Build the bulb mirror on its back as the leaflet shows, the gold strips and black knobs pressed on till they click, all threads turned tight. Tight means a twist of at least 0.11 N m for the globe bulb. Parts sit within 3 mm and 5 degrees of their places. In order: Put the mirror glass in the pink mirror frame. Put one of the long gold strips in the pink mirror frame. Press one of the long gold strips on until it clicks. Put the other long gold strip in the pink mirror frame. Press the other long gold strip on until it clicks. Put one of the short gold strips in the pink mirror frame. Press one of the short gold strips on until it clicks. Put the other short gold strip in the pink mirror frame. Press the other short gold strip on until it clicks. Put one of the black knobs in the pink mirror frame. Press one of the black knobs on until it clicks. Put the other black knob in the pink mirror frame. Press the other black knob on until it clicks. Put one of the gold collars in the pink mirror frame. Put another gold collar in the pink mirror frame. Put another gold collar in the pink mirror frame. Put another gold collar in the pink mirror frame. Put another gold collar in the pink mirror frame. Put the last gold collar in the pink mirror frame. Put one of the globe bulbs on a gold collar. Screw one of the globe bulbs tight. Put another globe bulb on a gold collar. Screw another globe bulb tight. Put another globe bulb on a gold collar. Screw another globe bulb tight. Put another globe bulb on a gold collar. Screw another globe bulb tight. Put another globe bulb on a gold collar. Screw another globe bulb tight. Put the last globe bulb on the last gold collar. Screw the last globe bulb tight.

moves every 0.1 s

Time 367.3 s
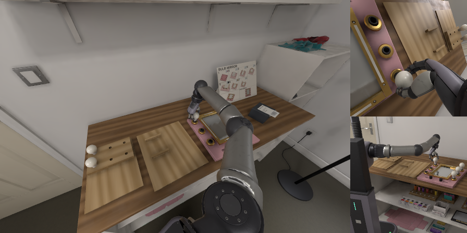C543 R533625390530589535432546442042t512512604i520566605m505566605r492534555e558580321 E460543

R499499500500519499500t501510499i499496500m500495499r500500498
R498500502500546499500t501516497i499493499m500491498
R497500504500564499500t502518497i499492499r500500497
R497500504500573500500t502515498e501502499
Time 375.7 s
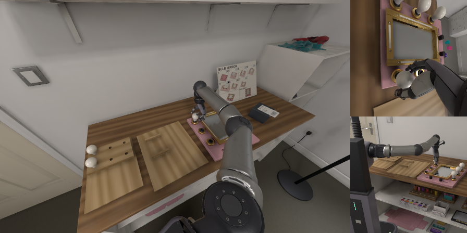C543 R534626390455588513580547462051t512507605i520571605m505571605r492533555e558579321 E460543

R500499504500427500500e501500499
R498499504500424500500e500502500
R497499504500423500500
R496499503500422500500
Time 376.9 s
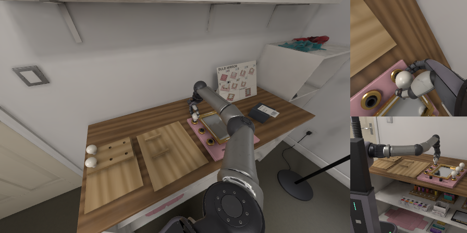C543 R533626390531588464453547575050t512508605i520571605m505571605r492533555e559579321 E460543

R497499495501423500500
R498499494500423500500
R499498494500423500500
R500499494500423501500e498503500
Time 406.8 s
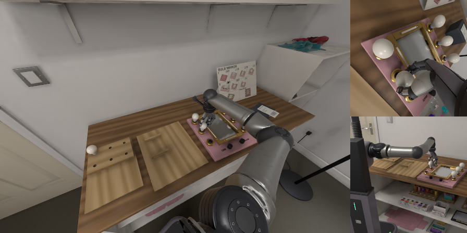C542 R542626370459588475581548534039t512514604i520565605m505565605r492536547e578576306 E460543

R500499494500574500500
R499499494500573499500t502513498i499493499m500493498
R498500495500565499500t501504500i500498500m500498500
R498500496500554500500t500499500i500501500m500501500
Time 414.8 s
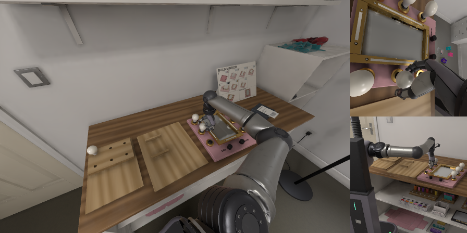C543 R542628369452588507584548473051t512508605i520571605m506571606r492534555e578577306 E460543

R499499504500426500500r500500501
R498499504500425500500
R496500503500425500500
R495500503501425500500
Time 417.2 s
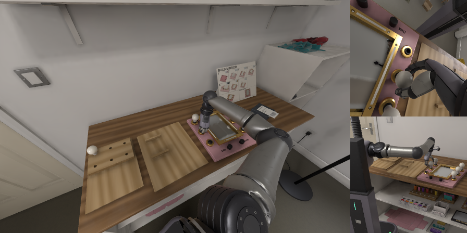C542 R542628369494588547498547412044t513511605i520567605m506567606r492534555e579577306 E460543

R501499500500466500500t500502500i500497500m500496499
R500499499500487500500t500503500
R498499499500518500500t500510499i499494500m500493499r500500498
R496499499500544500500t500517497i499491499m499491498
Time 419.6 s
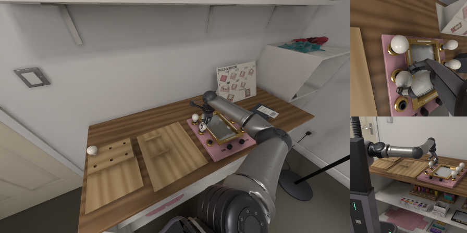C543 R542629370474588459558548566039t512513604i520564605m505564605r491536547e578577306 E460543

R502499495500574500500
R501499494500575500500
R500499494500574500500
R499499493499573500500
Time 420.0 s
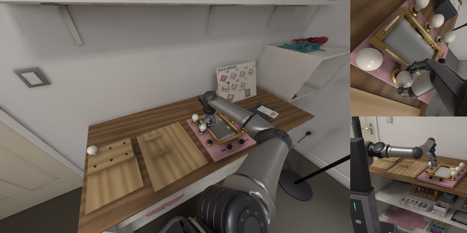C543 R542629370453588492588548502039t509513604i520564605m505565605r491536547e578578306 E460543

R498498494499565500500t506518497
R498498494499554500500
R498498496499536499500t512517497
R498499498499520500500
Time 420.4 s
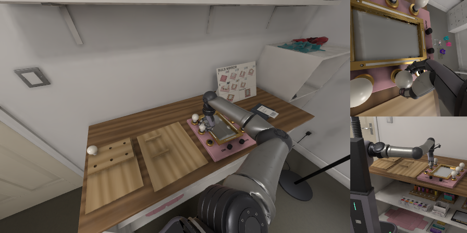C542 R542629369457588521572547449037t505515604i521565605m505564606r491536547e579578306 E460543

R499499500t515517497i497490498
hold
Rt516517497i497489498
R500499502
R500499502500501500500t508508499i499494499m500495499
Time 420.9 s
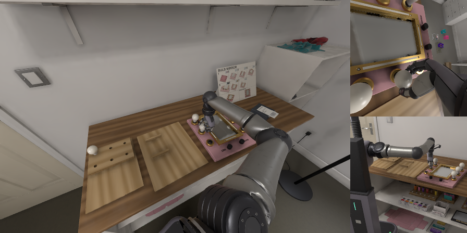C542 R542628369459588524569547444036t506515604i520565605m505563605r491536547e579578306 E460543

R500499502500502500500t499500500i501500500m500500501
R500499502500503500500t500499500i500501500m500502500
R499499501500503500500t500498500i500503500m500503500
R500496501500497500500t501499500i500501500m500500499
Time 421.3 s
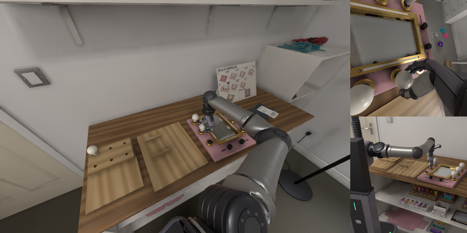C542 R542628369460588525567547443041t504513604i521567605m505567606r491536547e578577306 E460543

R501490500500486500500t501498500i500502500m500501500
R502482500500475500500t503491500i500508500m500509499r500499503
R503476499500466500500t505492501i499509500m500509499r501498505
R502472499501461500500t506494501i499505500r501498506
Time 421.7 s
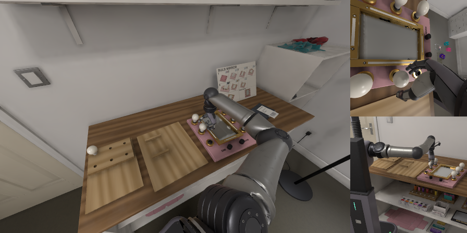C543 R543623369454588513580547463057t508506604i521575605m505575605r491534550e579577306 E460543

R501471499500459500500i499500500m500501500r500499505
R496471498501458500500t503499500r500500504
R487474497501458499500
R474478494502458498500m500499500
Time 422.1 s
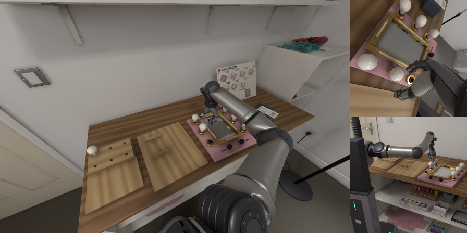C542 R541614368453588491588547504057t512504604i520574605m505575605r492534555e579577306 E460543

R460483491503458497500r500500501
R447488488504460497500
R438493486505462496500
R432497485505464496500
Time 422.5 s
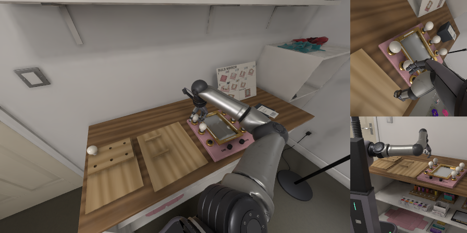C542 R525611364465591477579542544057t512504604i520574605m505574605r492534555e575573309 E460543

R429498484506464496500e475482521
R428499483506465497500e469484523
R428499482506465497500
R428500482505466497500
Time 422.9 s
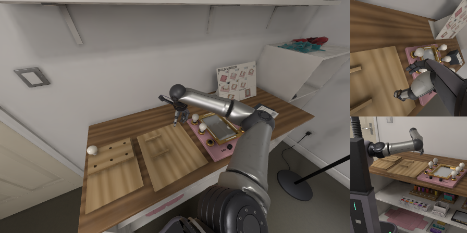C543 R502610359479594472557535575057t512504604i520574605m505574605r492534556e566567316 E460543

R428499482506466498500
R428499483506466499500
R428499482506465499500
R428499482506465500500
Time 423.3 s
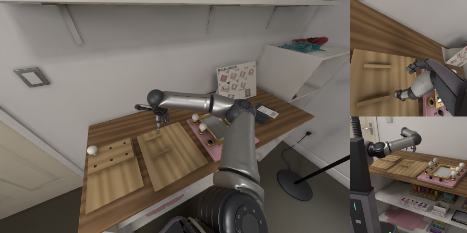C543 R479610353493596472524529593057t512504604i520574605m505574605r492534556e552561323 E460543

R428499482506466500500e453490512
R429499482506466501500e453494510
R429500481506466502500
R429499481506466503500
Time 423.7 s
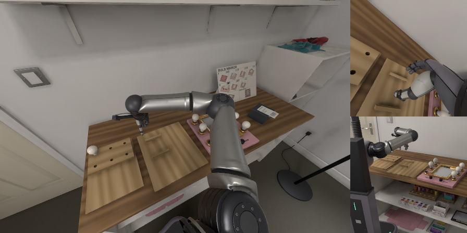C543 R456611348502597478487523597057t512504604i520574605m505574605r492534556e537558326 E460543

R430499481506466503500
R430499481506466504500e454500500
R430499482506465504500e454503498
R430499482506465505500e454506496
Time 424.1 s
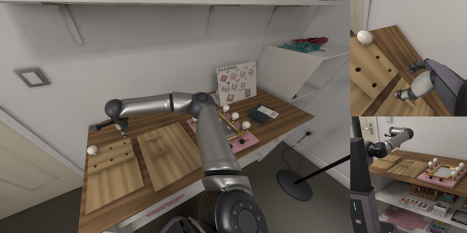C543 R434611343506599485450516585057t512504604i520574605m505574605r492534556e521557327 E460543

R430499482506466505500e454508494
R430499482506466506500e453509491
R430499482506466506500e452511488
R432501482505466506500e451517486
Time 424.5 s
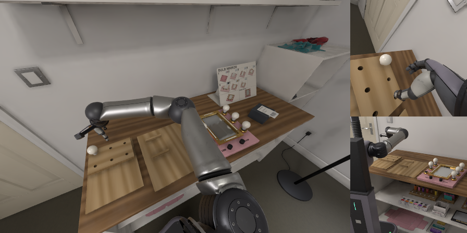C543 R411610337505600494421507560057t512504604i520574605m505574605r492534556e505560324 E460543

R433505482505466505500
R443515485505471505500
R459526489504480504500
R477530494502489503500
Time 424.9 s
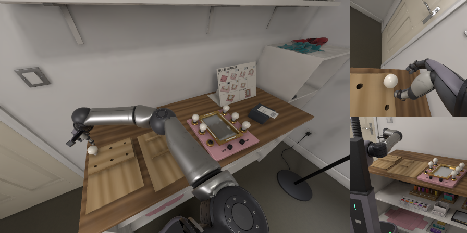C542 R394616333501600499406502534057t512504604i520574605m505574605r492534556e491567319 E460543

R490528498501495501500
R497520499
R499513499
R500507499
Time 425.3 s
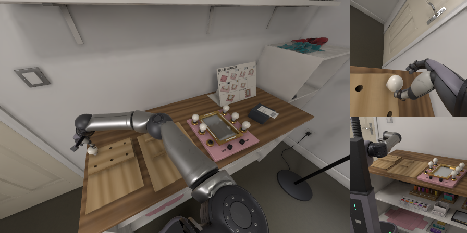C542 R392623333501600500405501531057t512504604i520574605m505574605r492534556e488571317 E460543

hold
hold
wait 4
R501499499
hold
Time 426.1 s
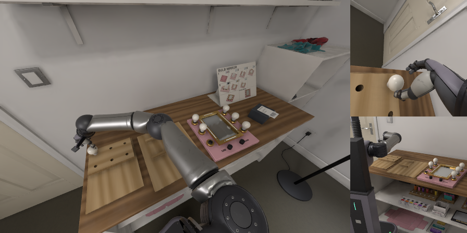C542 R392624333501600500405501531057t512504604i520574605m505574605r492534556e488571317 E460543

hold
hold
R501508499
R501517498500500501500e502512502
R501524498
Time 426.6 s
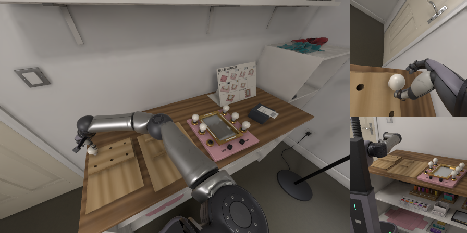C542 R392626333501600500405501531057t512504604i520574605m505574605r492534556e488573318 E460543

R501522499t501505500i500496500m500496500
R501516499t501513500i500488500m500488500
R500509499m500488500
Rt500502500i500499500m500499500
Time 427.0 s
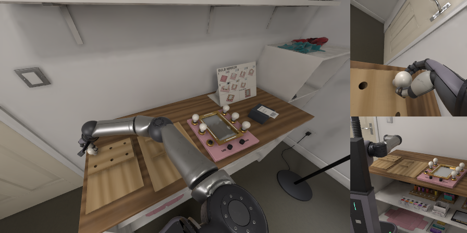C543 R392632333500600499405500531041t513512605i520566606m505566605r492534556e488576318 E460543

R500501499501500500500t500506499i500499499m500499499r500500499
Rt501513498i499496499m500496498r500500497
R500500499t501516497i499493499m500493498
hold
